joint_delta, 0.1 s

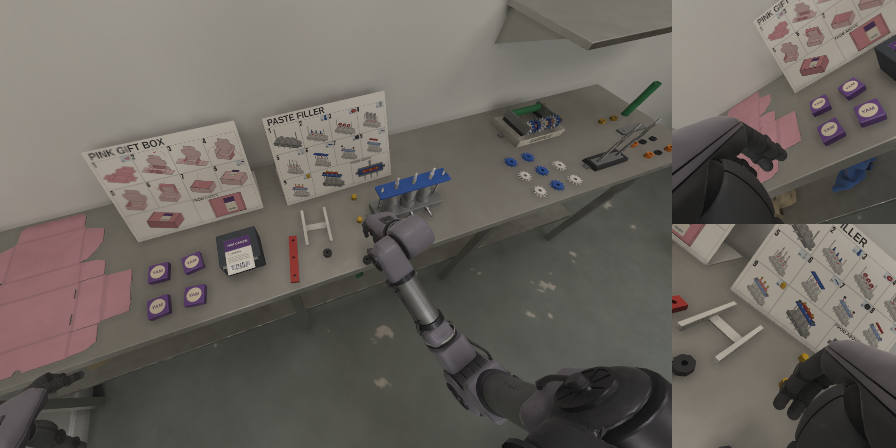R joints 0 9 121 -1 -85 17, 457 -329 106, 0 0 -100, 97 -25 0, 40, tips 15 19 124, 23 74 125, 5 74 125, -11 40 66, -27 38 60. L joints 2 39 134 31 -92 26, 443 359 216, 0 0 -100, -100 0 0, 96, tips 15 12 123, 26 -105 124, 5 -106 125, -16 -106 122, -40 -102 103. Torso joints 526. Base. Head -34 58. Camera 217 -38 776, 44 -30 -85, -56 -83 0

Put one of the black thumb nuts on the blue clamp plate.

R475458467464557484501t500500500i500501500m500501500r500500499l500500500 L500499500500500500500 B500500500
